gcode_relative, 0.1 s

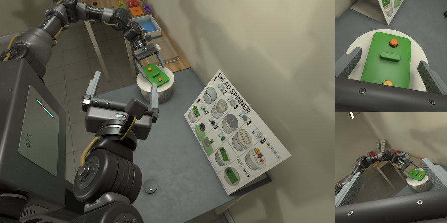R 388 -52 519, 27 96 -7, 91 -28 -31, 110. L 529 369 161, 26 -73 -63, -94 -34 0, 106. Camera 395 -358 818, 16 56 -81, 96 -29 -2

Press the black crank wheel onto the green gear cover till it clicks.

T2 G91 G1 X-6.6 Y-20.2 Z3.9 A0.0 B-0.1 C-0.5 S83.8
